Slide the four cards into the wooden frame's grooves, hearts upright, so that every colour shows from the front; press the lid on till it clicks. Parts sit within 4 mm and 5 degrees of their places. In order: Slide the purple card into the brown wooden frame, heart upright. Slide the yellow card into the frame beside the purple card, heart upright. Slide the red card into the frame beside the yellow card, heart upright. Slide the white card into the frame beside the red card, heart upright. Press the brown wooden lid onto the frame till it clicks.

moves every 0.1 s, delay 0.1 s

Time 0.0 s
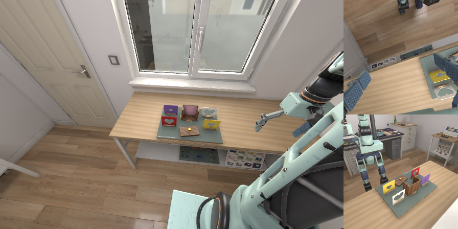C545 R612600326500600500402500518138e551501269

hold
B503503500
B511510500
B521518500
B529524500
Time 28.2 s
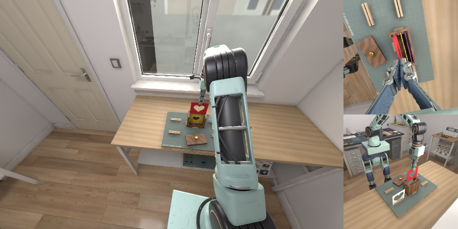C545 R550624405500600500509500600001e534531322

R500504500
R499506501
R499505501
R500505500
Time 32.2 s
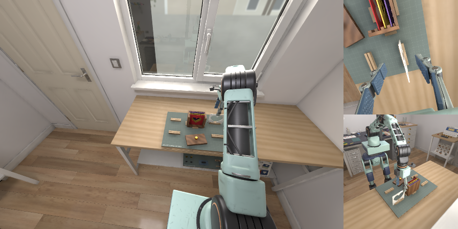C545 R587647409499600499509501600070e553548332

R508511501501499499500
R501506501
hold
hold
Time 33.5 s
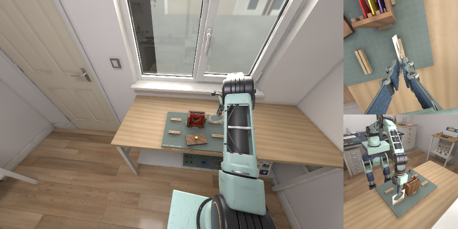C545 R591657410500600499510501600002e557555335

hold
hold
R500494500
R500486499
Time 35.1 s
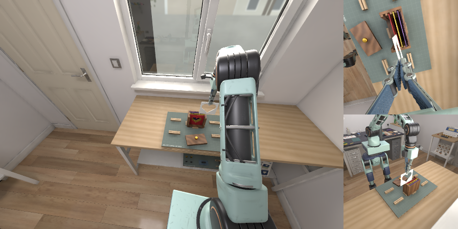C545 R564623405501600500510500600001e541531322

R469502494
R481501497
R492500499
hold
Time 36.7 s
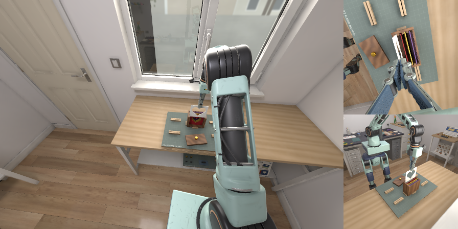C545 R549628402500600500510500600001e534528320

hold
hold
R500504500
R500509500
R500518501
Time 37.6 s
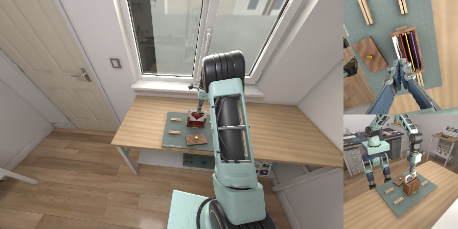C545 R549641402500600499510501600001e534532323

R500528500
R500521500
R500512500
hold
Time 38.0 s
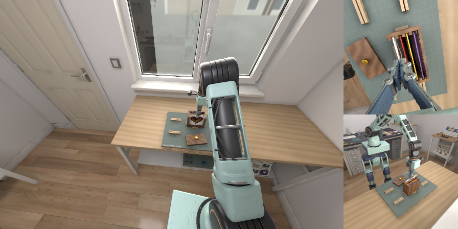C545 R549651402500600499510501600001e533537327

R500501500
hold
hold
R501499500500500500540
R501497500500500500540
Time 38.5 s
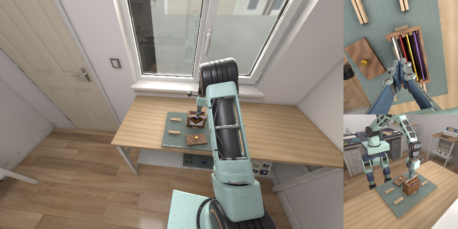C545 R549652402500600499510501600001e533538327

R500496500500500500540
R500495500500500500540e496499499
R499489496500500500540
R498483490500499500540
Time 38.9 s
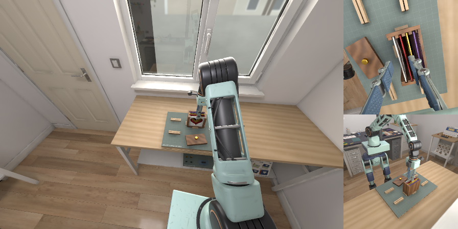C545 R549650401500600499510501600047e533537327

R497487473500498500531
R496495458500496500500
R495505450500493500500
R495514450500492500500
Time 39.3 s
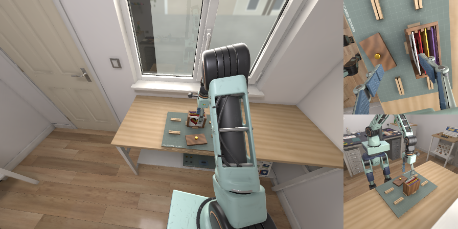C545 R548646388500600500505500600085e532527319

R496528456499491500500
R497538467499491500500
R498544479499493500500
R499542488500495500500
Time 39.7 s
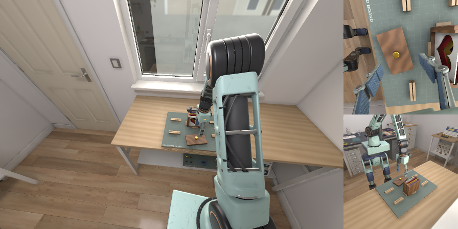C545 R546659371500600500492500600085e532522313

R500533494500497500500
R500520498
R500509500
hold
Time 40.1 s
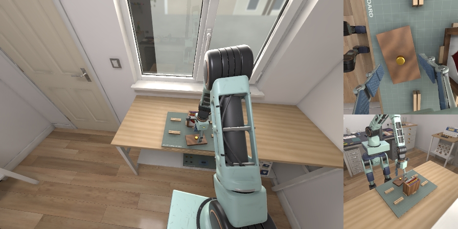C545 R546671368500600500488500599085e533528319

hold
hold
R499505500500500500460
R499511500500500500460
R499513500500500500460
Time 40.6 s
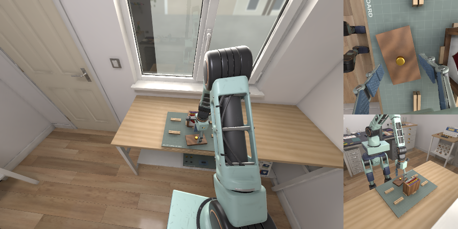C545 R546672369500600500488500599085e533529320

R499510500500500500460
R500505500500500500460
R500501500500500500460
R500500500500500500460
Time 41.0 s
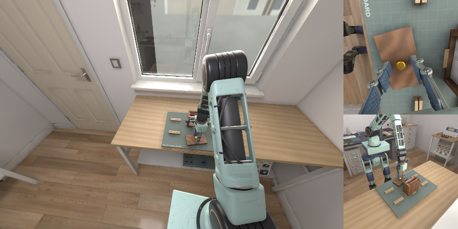C545 R546676368500600500488500599039e534532323

hold
hold
hold
R500494500
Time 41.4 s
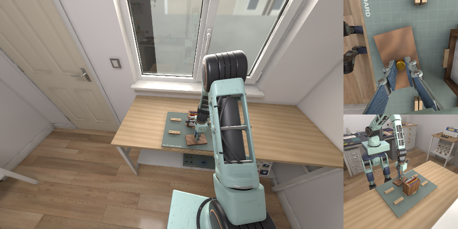C545 R546676369500600500488500599020e534532323

R500487500
R500475500500501500500
R500464499499502500500
R500455500500504500500
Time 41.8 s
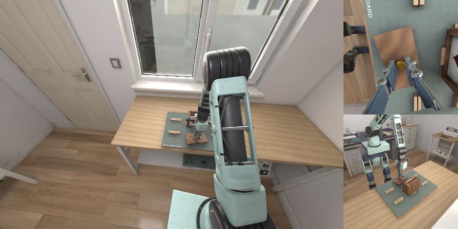C545 R546669369500600500489500599020e533526317

R500451502500505500500
R501452510499506500500
R502457521499507500500
R504470535500508500500
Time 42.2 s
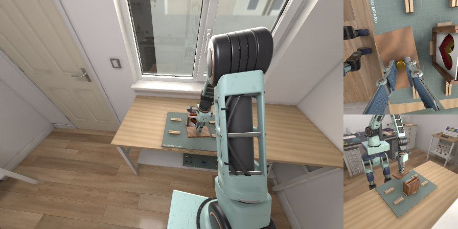C545 R546650371500600500496500600020e531519309

R505484545500507500500
R506495550500506500500
R506501551501505500500
R505504546501503500500
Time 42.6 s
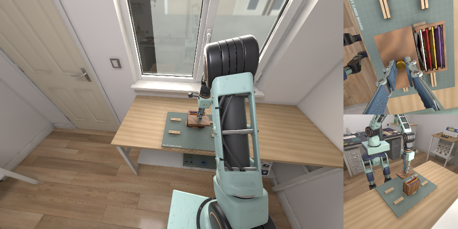C545 R548642388500600499506501600020e531525316

R505504540
R503503529
R502501518
R500500508
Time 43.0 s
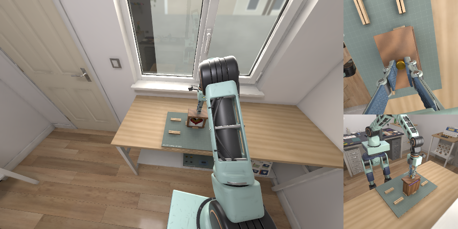C545 R550643405500600499509501600020e533537327

hold
hold
hold
hold
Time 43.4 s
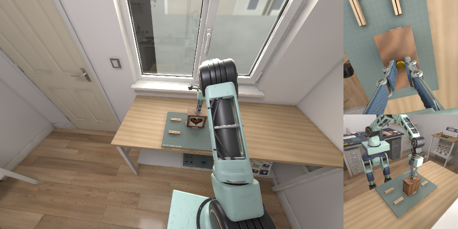C545 R550643407500600500509500600020e534539328

R500502500
R500504499501500500500
R500505499
R500504500
R500505500
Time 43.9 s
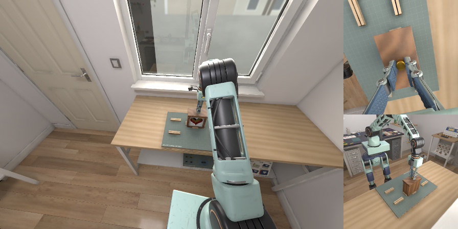C545 R550645407500600501509499600020e533539328

R500505500
R500504500
R500504500
R500504500
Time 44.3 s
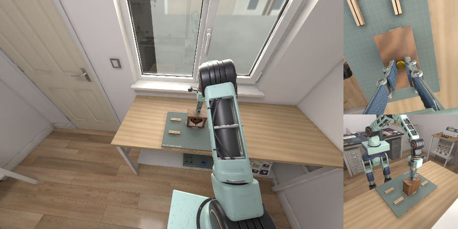C545 R549647407500600500509500600020e533539328

R500504500
hold
hold
hold
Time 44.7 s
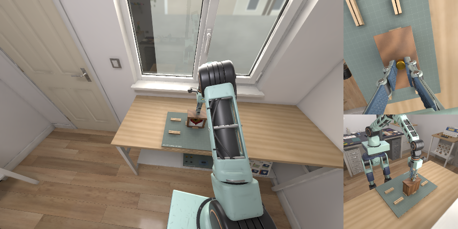C545 R549649407500600501509499600020e533540329

R501501500
R501503500
R500504500
R500505500
R500507500
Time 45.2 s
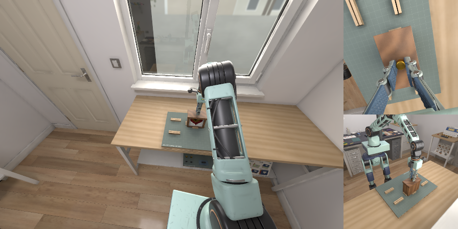C545 R550649407500600500509500600020e534541329

R500509500
R500512500
R500514500
R500515500
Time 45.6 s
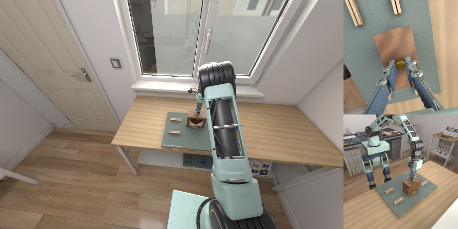C545 R550649408500600501509499600020e534541330

R501517500
R501517500
R501518500
R500520500
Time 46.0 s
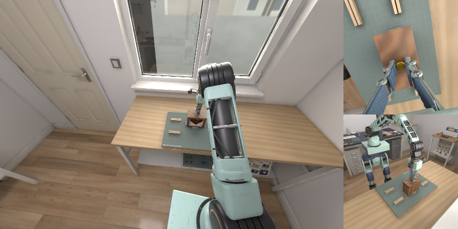C545 R550650408500600501509499600020e534542331

R500522500
R501525500
R500503503
hold
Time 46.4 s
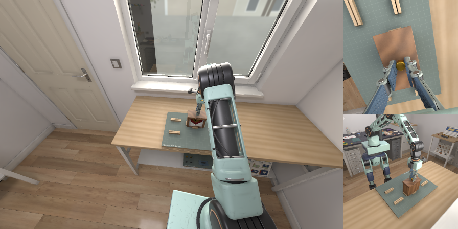C545 R550651409500600501509499600020e534542332

hold
hold
hold
hold
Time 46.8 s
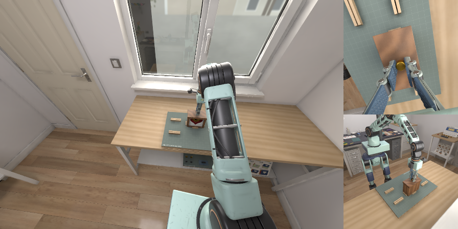C545 R550650408500600500509500600020e534542330

R500500501
R500498501
R500497501
hold
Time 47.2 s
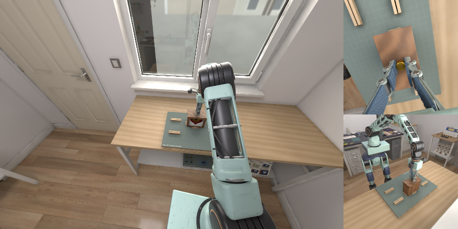C545 R549650408500600500509500600020e534542330

hold
hold
R500499501501500500540
R500500501501500500540
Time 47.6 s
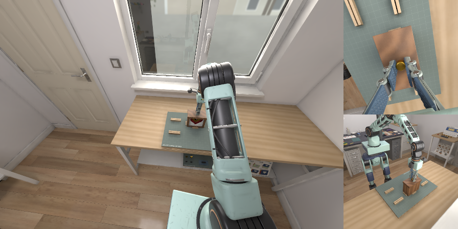C545 R549650408500600500509500600020e534542330

R500499500501500500540
R500498499500500500540
R500492499500500500531
R500484500
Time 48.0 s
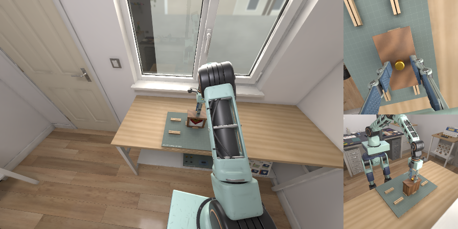C545 R549649408500600501509499600052e534541329

R500471499
R500461499
R500458500
R500462500
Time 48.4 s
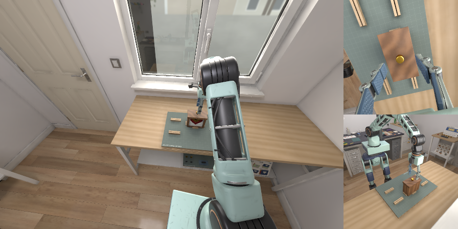C545 R550638408500600501509499600070e534536326

R500473500
R500484499
R500493500
hold
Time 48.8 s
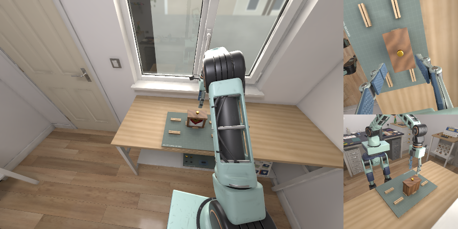C545 R550625408500600501509499600070e534532323

hold
hold
R500500500
hold
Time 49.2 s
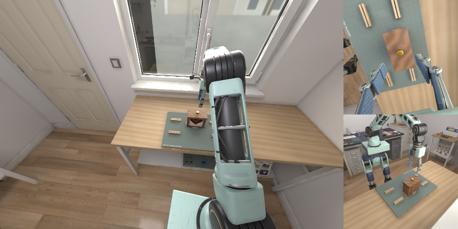C545 R550625408500600501509499600070e534532323

hold
hold
hold
hold
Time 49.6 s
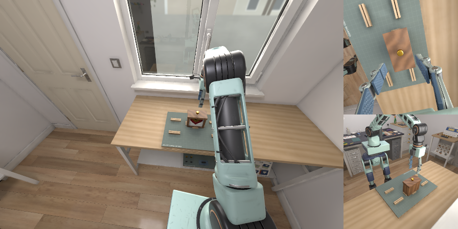C545 R550625408500600501509499600070e534532323

hold
hold
hold
hold
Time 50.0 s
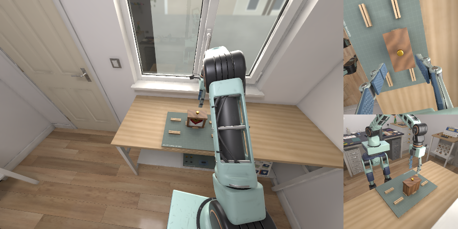C545 R549625408500600501509499600070e534532323

done
